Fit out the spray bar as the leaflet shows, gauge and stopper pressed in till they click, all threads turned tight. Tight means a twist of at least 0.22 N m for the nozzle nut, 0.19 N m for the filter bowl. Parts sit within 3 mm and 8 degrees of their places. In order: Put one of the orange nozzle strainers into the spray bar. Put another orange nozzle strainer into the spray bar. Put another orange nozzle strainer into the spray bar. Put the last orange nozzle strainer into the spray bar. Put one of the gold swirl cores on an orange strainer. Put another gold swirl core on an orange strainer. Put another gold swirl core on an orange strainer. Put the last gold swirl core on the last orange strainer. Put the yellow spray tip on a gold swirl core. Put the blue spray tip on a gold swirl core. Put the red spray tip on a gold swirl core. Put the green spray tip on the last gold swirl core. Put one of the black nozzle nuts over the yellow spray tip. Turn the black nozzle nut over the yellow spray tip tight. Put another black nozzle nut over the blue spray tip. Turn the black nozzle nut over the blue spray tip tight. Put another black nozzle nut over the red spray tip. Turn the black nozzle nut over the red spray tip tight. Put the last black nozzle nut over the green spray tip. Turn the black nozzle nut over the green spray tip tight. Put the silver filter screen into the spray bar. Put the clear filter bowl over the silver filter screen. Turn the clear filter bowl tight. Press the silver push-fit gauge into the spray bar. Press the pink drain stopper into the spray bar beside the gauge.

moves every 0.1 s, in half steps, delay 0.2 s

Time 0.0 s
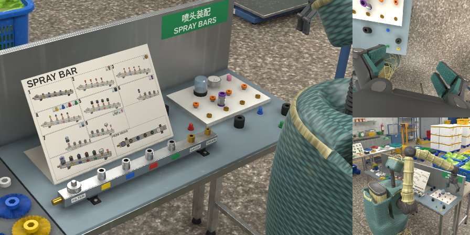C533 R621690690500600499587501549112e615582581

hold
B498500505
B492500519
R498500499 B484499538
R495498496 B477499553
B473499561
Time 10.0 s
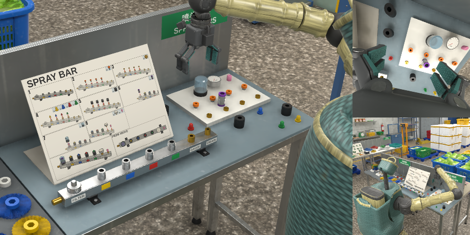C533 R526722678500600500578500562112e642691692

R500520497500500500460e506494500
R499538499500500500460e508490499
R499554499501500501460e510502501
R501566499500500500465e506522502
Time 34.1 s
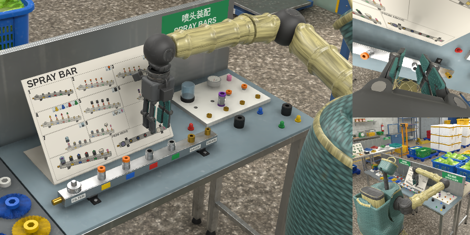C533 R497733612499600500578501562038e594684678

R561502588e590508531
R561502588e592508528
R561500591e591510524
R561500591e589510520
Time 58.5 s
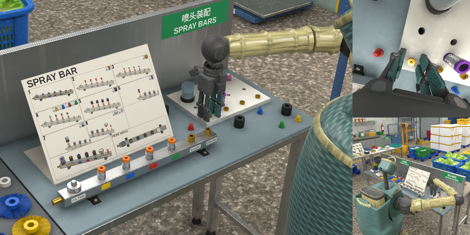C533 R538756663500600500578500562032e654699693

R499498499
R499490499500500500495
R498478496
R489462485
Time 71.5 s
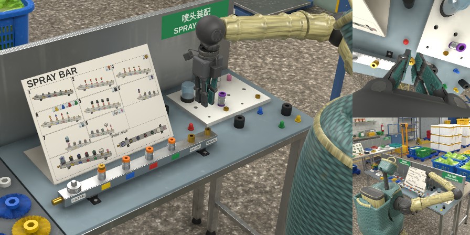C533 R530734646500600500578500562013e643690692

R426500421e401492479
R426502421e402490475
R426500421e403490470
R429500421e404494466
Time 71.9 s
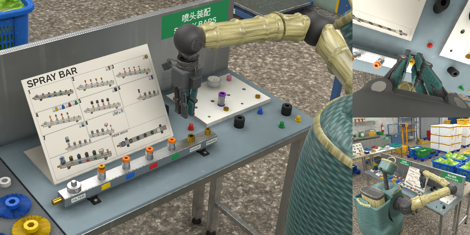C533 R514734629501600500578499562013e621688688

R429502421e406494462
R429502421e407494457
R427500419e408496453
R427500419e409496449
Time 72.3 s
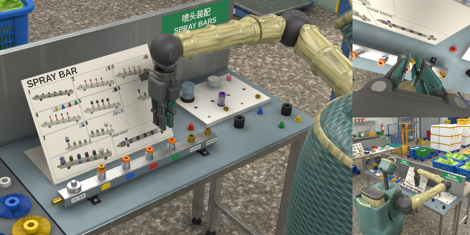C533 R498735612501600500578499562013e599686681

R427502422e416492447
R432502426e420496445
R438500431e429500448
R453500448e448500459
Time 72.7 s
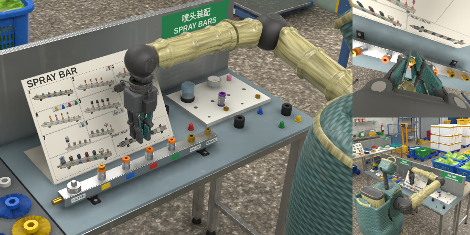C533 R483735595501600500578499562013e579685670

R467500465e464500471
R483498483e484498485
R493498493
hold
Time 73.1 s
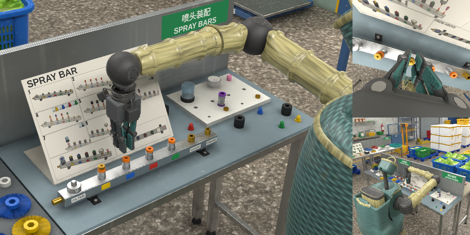C533 R473735585500600500578500562013e567685660

hold
R501500499
hold
hold
hold
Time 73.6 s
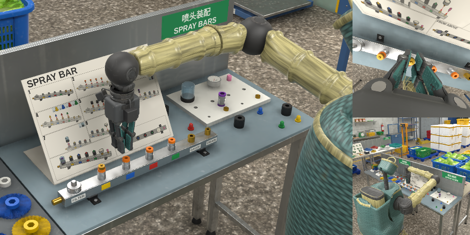C533 R473735585500600500578500562013e566684659

hold
R501500501
hold
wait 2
R502502494
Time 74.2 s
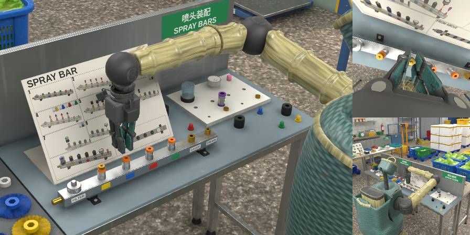C533 R473735585500600500578500562013e566684660

R508504488
R514508481
R514510478e499504499
R509508484e497512500
R504506493e499510501
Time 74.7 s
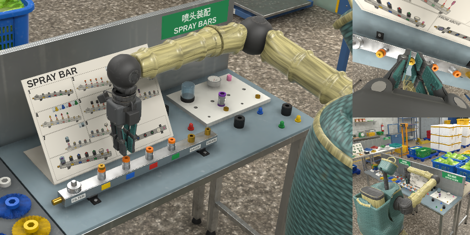C533 R475736582500600500578500562013e566684659

R501508499
R500512500
R500512500
R500512500
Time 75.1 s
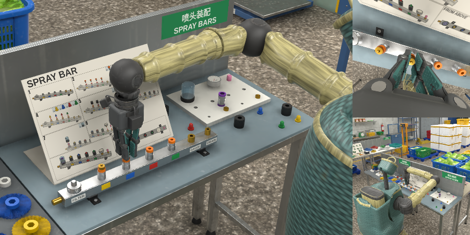C533 R476738580500600500578500562013e566686659

R500508500
hold
hold
R500500500500500500522
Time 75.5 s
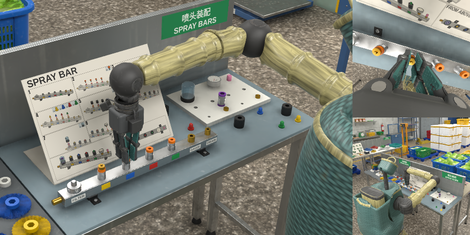C533 R476740580500600500578500562013e566686660

hold
hold
hold
hold
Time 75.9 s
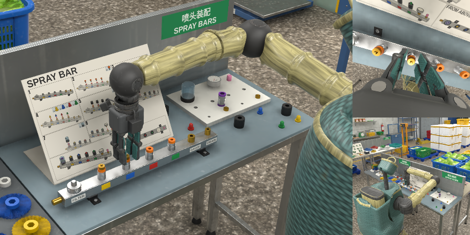C533 R476740580500600500578500562036e566686660

hold
R500498500
R500494500
R500486500
R500478500
R503466503e504488501
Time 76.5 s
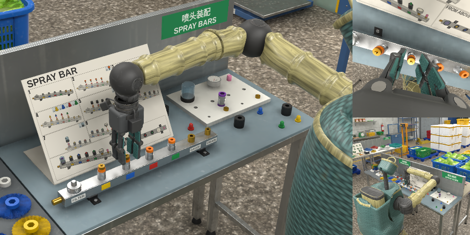C533 R476740580500600500578500562036e566686660

R510452509e512480505
R526448528e530480521
R547456552e555482541
R564476570e573494554
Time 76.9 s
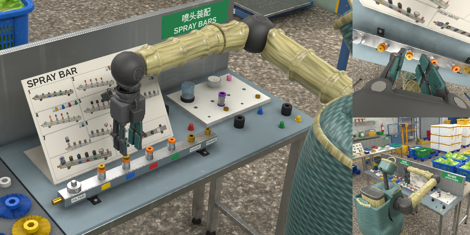C533 R477731582500600500578500562036e567683660

R571496579e584504559
R573508581e591510560
R573514581e594514557
R573516581e595516552
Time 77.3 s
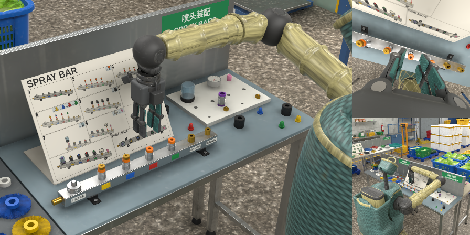C533 R491727597499600500578500562036e582681670

R573518581e595518547
R573516581e596520542
R573516581e600518538
R573516581e600518532
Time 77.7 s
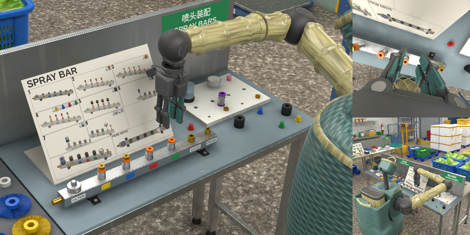C533 R507731615499600500578501562036e602684682

R573518581e601522528
R571516579e602520524
R571516579e602516518
R571514579e601512512
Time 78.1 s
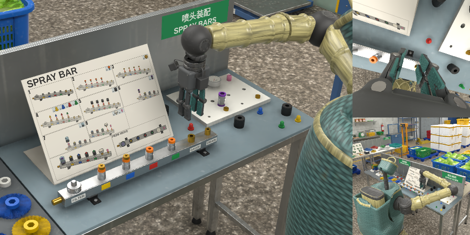C533 R523735632500600500578501562035e625689689

R571516579e604516509
R573516581e601518504
R572516582e599518500
R573516581e597518496
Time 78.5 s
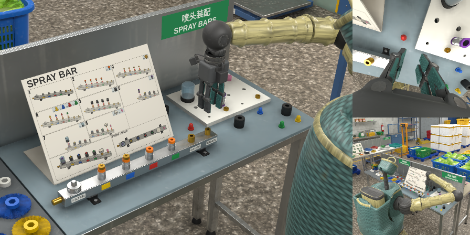C533 R539738649499600500578501562035e647693692

R571516579e593516492
R571516579e589514488
R571516579e588514485
R573516581e585514482
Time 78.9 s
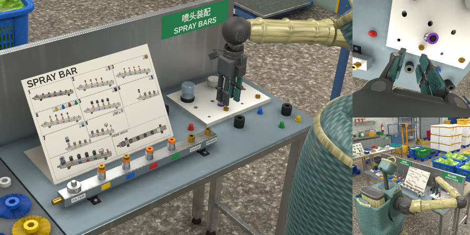C533 R554742667500600500578501562035e669696691

R573516581e580510480
R570516578e572508479
R565514574e564510479
R555510562e554508481
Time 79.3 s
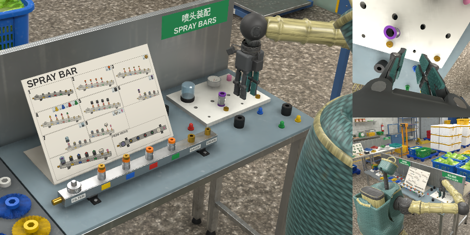C533 R570745684500600499578501562035e688699687

R541508544e536506487
R524504527
R512502513
R504500504
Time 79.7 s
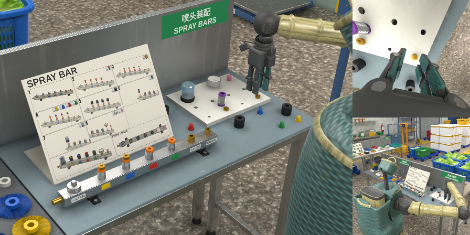C533 R581748696500600500578501562036e699701683

hold
hold
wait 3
R498498496
hold
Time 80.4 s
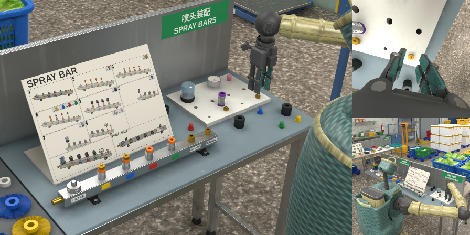C533 R582748698500600500578500562036e701701683

hold
hold
R500512500
R500524500
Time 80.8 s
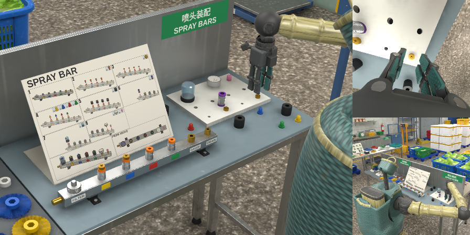C533 R582748697500600500578500562035e701701683

R500532500
R499534499
R499524499
R500512497
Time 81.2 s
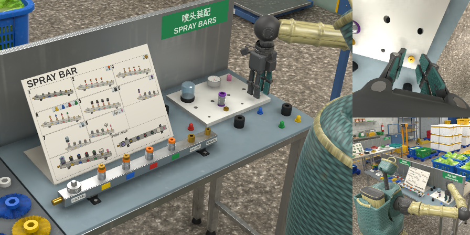C533 R582753697500600500578500562035e701702683

hold
R500500500
R500500500500500500474
hold
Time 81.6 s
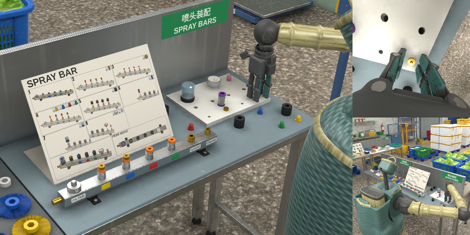C533 R582756697500600500578500562035e701703682

hold
hold
R499498499
R499490499
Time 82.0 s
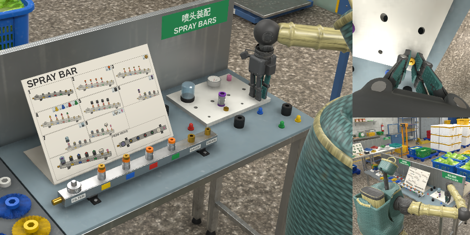C533 R582756697500600500578500562014e701703682

R497480497500500500496
R485470484500500500504
R471468466
R450470445e452498518
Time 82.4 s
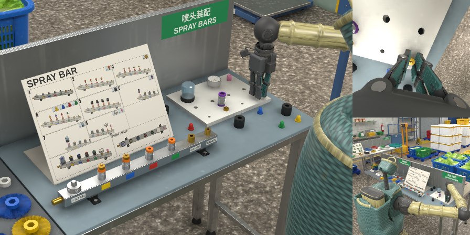C533 R582753697500600500578500562014e701702683

R435474429
R426482421
R424484420
R426484418e416488519
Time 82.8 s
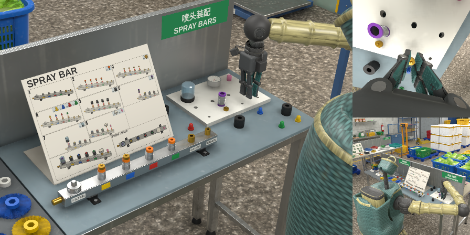C533 R570747685500600500578500562013e692701686

R426484418e410492517
R427484419e407492514
R426482421e407486511
R426486418e407488508
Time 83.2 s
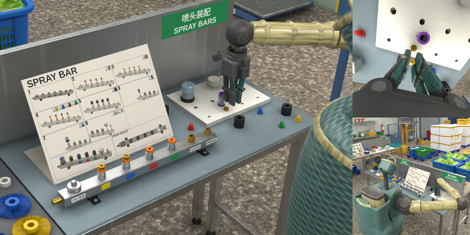C533 R554744667500600500578500562013e673698690

R426486418e401484503
R424486420e401486500
R426484421e398488495
R427484419e399486491
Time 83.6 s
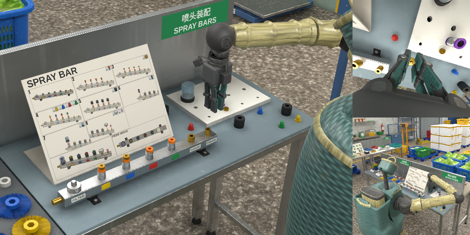C533 R538741650500600500578500562013e652695692

R427486419e398480485
R426486418e397484481
R426486418e398486476
R427486419e398488471
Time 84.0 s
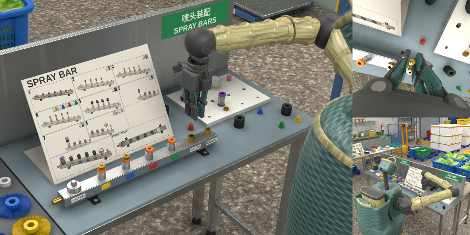C533 R522738633500600500578500562013e630691690

R427484419e397486465
R427484419e403484462
R427486419e402486456
R429492424e411486456
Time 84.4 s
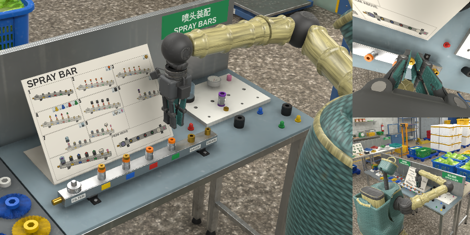C533 R506735616501600500578499562013e607688684

R436496430e421488457
R451502446e441498467
R470510465e465504479
R485510484e482504490
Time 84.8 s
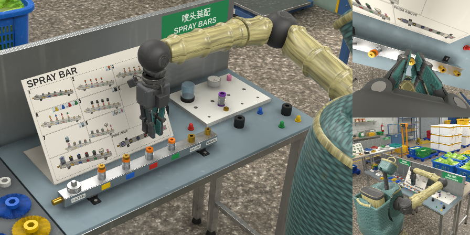C533 R492733600501600500578499562013e587685674

R494506495e494506498
R499502499
hold
hold
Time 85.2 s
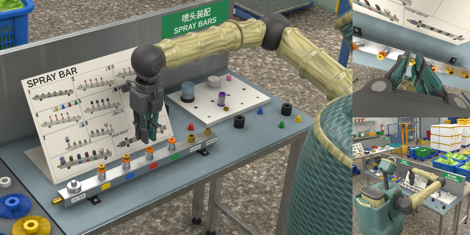C533 R488735597500600500578500562013e582686671

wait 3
R501500501
hold
hold
R500500500
hold
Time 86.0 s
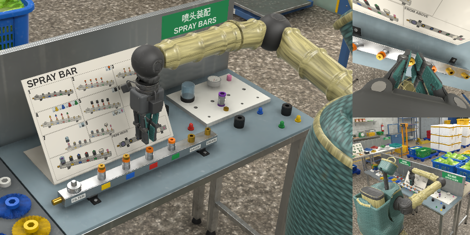C533 R489735597500600500578500562013e582686672

R501500499
R505502494
R508504488
R512508481
R514510478e496508499
R510508485
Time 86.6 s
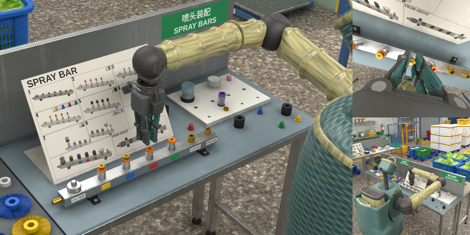C533 R489736596500600500578500562013e582686672

R505506494
R503508497
R500512497
R499514499
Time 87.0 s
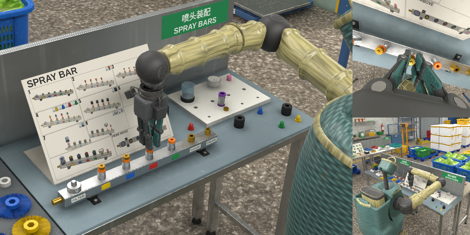C533 R492738593500600500578500562013e582687672

R500512500
R500506500
hold
hold
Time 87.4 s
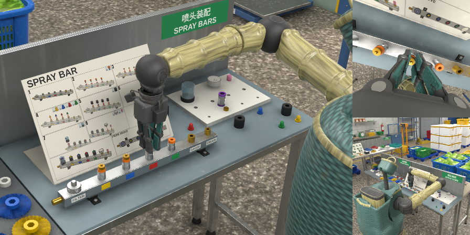C533 R492740593500600500578500562013e582688672

hold
R500500500500500500522
hold
hold
hold
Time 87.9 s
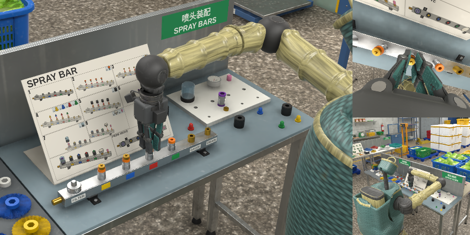C533 R492740593500600500578500562020e582688672

hold
R500496500
R500492500
R500482500e499496499
R501472499e503488500
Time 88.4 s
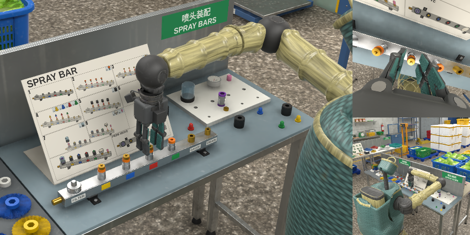C533 R492740593500600500578500562036e582688672

R507458507e507482501
R517448517e522476509
R538456542e550480525
R561474564e576494541
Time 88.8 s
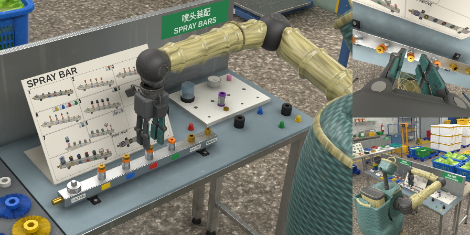C533 R492734593500600500578500562036e583685672

R571496579e595504550
R574514582e599516548
R573524581e602524545
R572524582e602526539
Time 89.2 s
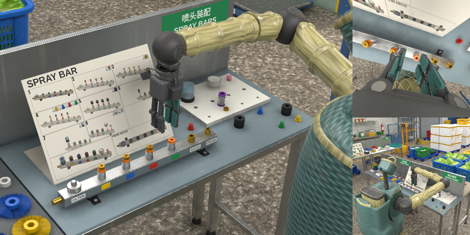C533 R503728606500600500578501562035e597683679

R570526584e600524532
R570526586e604522528
R569526585e605522523
R566524585e602524518
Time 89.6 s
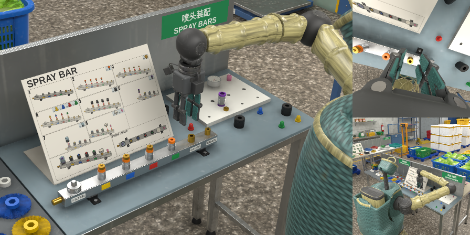C533 R519734623500600500578501562035e620689688

R565526587e601520512
R563526588e600522508
R563524588e598522504
R565524587e592518499
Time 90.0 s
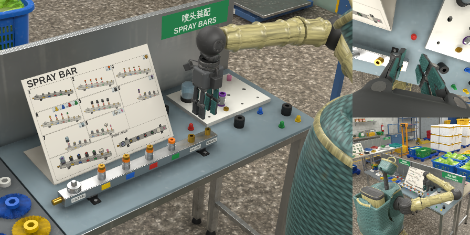C533 R534739642500600499578501562035e642694692

R562526584e589518496
R556522579e576512493
R543518563e558506492
R529510542e539506495
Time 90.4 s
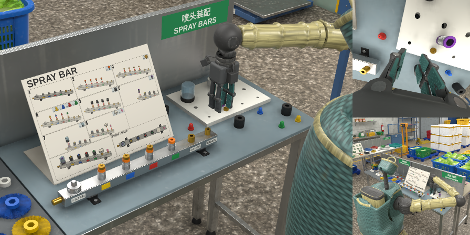C533 R548745661500600499578501562036e663698692

R515504522
R508502509
hold
hold
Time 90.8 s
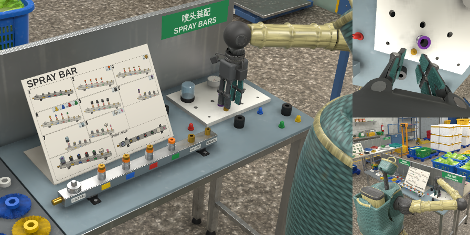C533 R555748671500600499578501562036e673699691

R499500499
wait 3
R499498499
R497498497
hold
